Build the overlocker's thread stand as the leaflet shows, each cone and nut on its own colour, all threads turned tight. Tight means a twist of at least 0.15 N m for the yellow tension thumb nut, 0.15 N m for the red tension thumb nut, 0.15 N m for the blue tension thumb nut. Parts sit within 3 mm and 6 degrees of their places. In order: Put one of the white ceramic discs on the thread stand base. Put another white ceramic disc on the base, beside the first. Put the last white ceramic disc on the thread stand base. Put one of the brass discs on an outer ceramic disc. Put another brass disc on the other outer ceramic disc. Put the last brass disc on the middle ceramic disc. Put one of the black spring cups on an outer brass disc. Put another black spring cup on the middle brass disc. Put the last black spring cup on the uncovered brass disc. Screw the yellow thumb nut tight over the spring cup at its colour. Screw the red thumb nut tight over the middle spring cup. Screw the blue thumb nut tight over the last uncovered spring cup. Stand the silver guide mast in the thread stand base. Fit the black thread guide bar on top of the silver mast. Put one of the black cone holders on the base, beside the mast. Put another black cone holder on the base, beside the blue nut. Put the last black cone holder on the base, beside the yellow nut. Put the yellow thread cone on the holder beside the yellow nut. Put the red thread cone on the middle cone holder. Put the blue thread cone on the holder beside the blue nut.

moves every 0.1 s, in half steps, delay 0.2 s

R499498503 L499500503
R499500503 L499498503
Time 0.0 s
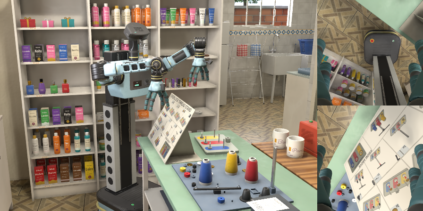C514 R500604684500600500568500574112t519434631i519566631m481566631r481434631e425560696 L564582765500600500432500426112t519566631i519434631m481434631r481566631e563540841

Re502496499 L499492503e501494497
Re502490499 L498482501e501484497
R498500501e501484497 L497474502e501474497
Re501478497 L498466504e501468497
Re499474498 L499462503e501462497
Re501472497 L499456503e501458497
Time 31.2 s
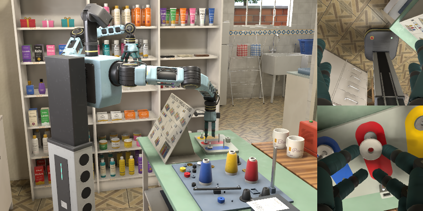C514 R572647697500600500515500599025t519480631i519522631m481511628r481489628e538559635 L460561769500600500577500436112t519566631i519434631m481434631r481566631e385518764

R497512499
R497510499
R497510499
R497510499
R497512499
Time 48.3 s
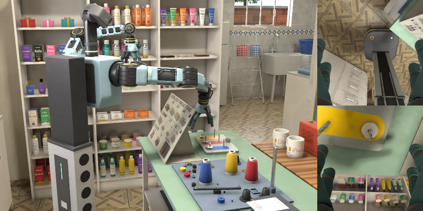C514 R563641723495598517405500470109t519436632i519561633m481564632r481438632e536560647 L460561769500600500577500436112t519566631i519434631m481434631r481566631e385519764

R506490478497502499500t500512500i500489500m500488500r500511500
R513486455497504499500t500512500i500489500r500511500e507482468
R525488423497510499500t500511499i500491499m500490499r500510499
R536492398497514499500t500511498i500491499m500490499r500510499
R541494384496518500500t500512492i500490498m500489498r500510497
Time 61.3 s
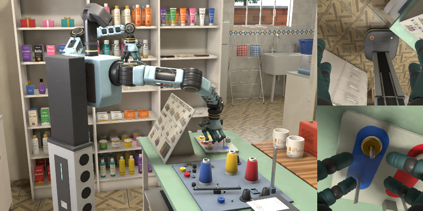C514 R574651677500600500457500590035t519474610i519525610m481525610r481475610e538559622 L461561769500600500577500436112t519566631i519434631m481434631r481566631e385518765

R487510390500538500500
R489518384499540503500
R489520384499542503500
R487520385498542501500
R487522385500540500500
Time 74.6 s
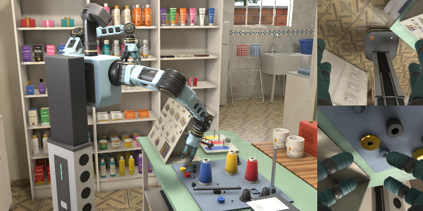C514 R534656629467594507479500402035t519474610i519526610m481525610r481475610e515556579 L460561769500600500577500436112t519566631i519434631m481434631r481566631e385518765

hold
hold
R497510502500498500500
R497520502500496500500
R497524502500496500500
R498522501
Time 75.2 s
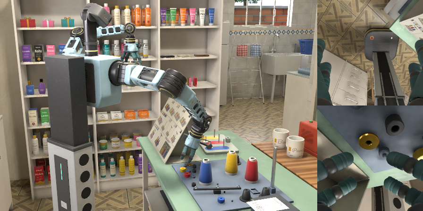C514 R533657629467594507479500402035t519474610i519526610m481525610r481475610e515556579 L460561769500600500577500436112t519566631i519434631m481434631r481566631e385518765

R497518499
R497514499
hold
hold
hold
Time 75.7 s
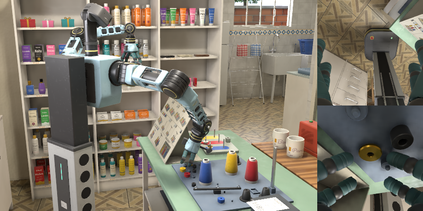C514 R533662629466594507481500402035t519474610i519526610m481525610r481475610e518557582 L461561769500600500577500436112t519566631i519434631m481434631r481566631e385518765

Rt500505499i500495499m500495499r500505499
Rt500511499i500489499m500489499r500511499
Rt500511499i500489499m500489499r500511499
Rt500501499i500498499m500497499r500503499
Rt500501499i500497498m500496498r500504498
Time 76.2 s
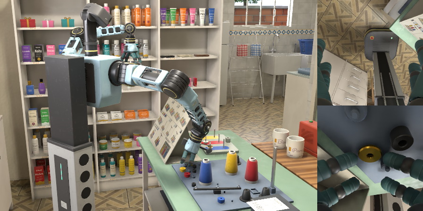C514 R533663629467594507481500402022t519482609i519519609m481519609r481481609e518557582 L460561769500600500577500436112t519566631i519434631m481434631r481566631e385518765

Rt500501499
Rt500503499
Ri500497499m500498499r500502499
Rm500498499r500502499
Rt500501500i500498500m500499500r500501500
hold
Rm500501501r500499501
R497498499t500502499i500497499m500499500r500501500
R500488500
R505474501
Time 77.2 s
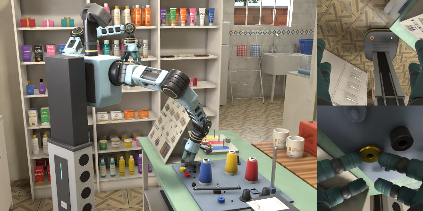C514 R533663629467594507481500402016t519484608i519516608m481513607r481487607e519557582 L460561769500600500577500436112t519566631i519434631m481434631r481566631e385518765

R528458505t500502500m500501500r500499500
R557450511500498500500m500501500r500499500
R586452517
R600454530t500503499m500499500r500501500
R595450549t500503498i500496498m500498499r500502499
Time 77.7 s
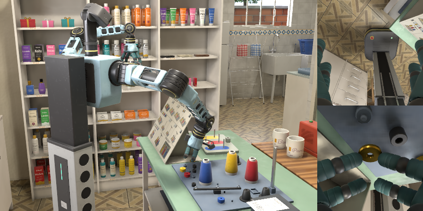C514 R538656630467594507481500402016t519484609i519516608m481513607r481487607e518556582 L460561769500600500577500436112t519566631i519434631m481434631r481566631e385518765

R578442571499498498500i500495498
R552436590t500504498i500494497m500498499r500502499
R533432601499498498500t500504497i500493496m500498498r500502498
R520432606500498500500t500503498i500494497m500499500r500501500
R510434610500498500500i500495497
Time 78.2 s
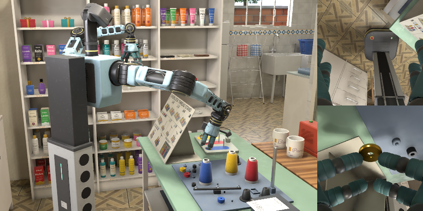C514 R558644642466594506482500402016t519485609i519516609m481511607r481489606e526557592 L461561769500600500577500436112t519566631i519434631m481434631r481566631e385518765

R503436609t500501499i500497498m500503502r500497502
R499436609502498499500e530486573 Le502500499
R495436611502498499500m500502501r500498501
R495434611t500502499i500496498
R493436612500498500500
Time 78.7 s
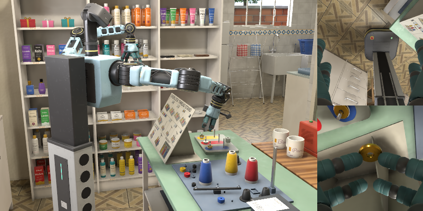C514 R562630667466594505484500401016t519484609i519516609m481512607r481488607e534556606 L461561769500600500577500436112t519566631i519434631m481434631r481566631e385518764

R494442610
R494474598
R493516580502498499500t500503499m500499500r500501500
R496566549i500496498
R498602520t500504498i500495497m500498499r500502499
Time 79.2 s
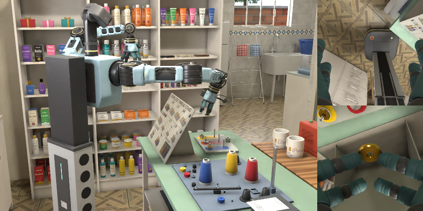C514 R561617692466594505485500401016t519484609i519516609m481513607r481488607e538553626 L460561769500600500577500436112t519566631i519434631m481434631r481566631e385518764

R498620501i500494497m500498499r500502499e496542533
R498618497t500504497i500493496m500497498r500503498
R498598497t500505497
R497572495
R497540495
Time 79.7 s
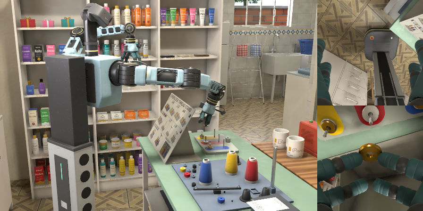C514 R561638699465594505486500401015t519484609i519516609m481510606r481490606e538561637 L461561769500600500577500436112t519566631i519434631m481434631r481566631e384518764

R498516497
Rt500504498m500501501r500499501
Rt500503499i500495497m500503502r500497502
Rt500502499i500496497
hold
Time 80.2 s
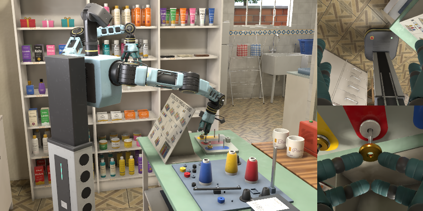C514 R561648699466594505486500401015t519485609i519516609m481509605r481491605e537566639 L460561769500600500577500436112t519566631i519434631m481434631r481566631e384518764

R499500498
R499502498i500496498
R497506499
R497510499
R497512499
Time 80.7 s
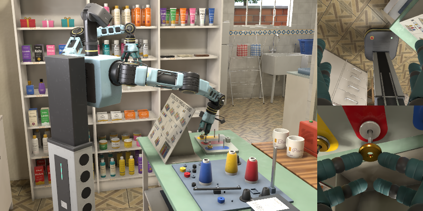C514 R561648698466594505486500401016t519484609i519516609m481512607r481489607e537566639 L460561769500600500577500436112t519566631i519434631m481434631r481566631e385518764

R496512498
R496510498
R497510499
R497512499
R497512499
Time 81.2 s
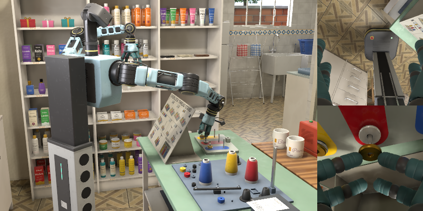C514 R561651698466594505486500401016t519484609i519516609m481512607r481489607e537567640 L461561769500600500577500436112t519566631i519434631m481434631r481566631e385518764

R497512499
R497512499
R497512499
R497510499499500498500
R497510499
